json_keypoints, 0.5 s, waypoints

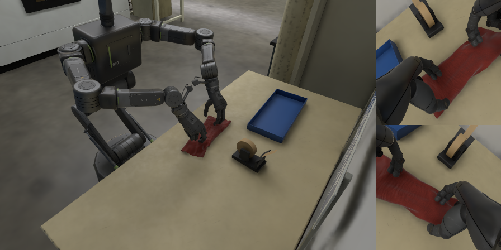R 614 -64 846, -17 15 -97, 98 14 -15, 52, tips 15 13 124, 23 80 125, 6 80 125, -10 40 66, -22 39 60. L 603 80 845, -17 -16 -97, -98 14 15, 52, tips 15 -13 124, 24 -80 125, 7 -80 125, -10 -40 66, -21 -39 59. Base. Camera 1105 -717 1592, -48 60 -64, 78 63 0
{"right": {"points": [634.7, -82.3, 962.4, 578.4, -69.0, 851.2, 649.0, -59.1, 840.1], "thumb": [14.7, 13.1, 124.3], "index": [23.4, 80.2, 124.9], "middle": [6.0, 80.4, 125.0], "ring": [-9.8, 40.0, 66.2], "little": [-21.5, 39.0, 59.7]}, "left": {"points": [623.8, 98.9, 961.9, 567.9, 85.2, 850.7, 638.3, 75.4, 839.7], "thumb": [14.7, -13.5, 124.5], "index": [23.8, -80.4, 125.3], "middle": [6.5, -80.4, 125.4], "ring": [-9.9, -40.2, 66.1], "little": [-21.0, -39.2, 59.2]}, "base": [0.0, 0.0, 0.000]}

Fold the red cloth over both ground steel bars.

{"right": {"points": [641.9, -82.0, 953.4, 584.5, -68.9, 842.5, 657.4, -58.6, 830.9], "thumb": [14.8, 12.8, 124.3], "index": [23.4, 82.2, 124.9], "middle": [6.0, 81.0, 125.0], "ring": [-9.9, 40.9, 65.8], "little": [-21.3, 39.0, 59.8]}, "left": {"points": [617.7, 98.4, 953.2, 560.3, 84.9, 842.3, 633.4, 74.7, 830.8], "thumb": [14.7, -11.5, 124.5], "index": [23.8, -81.5, 125.3], "middle": [6.5, -81.4, 125.4], "ring": [-9.9, -40.2, 66.7], "little": [-20.7, -39.3, 59.2]}, "base": [0.1, 0.2, 0.000]}
